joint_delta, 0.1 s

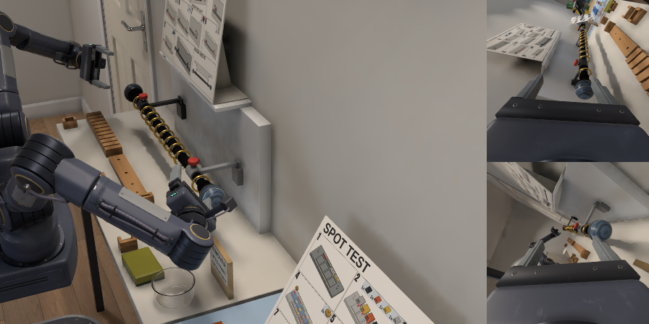R joints 76 31 35 82 48 102 115, 403 -395 218, 33 94 0, 53 -18 -83, 96. L joints 81 31 39 83 46 102 -15, 394 405 217, 35 -94 0, -24 -8 -97, 96. Torso joints 407. Base. Camera 32 -1609 954, 33 82 -47, 92 -38 -2

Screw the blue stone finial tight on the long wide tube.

done
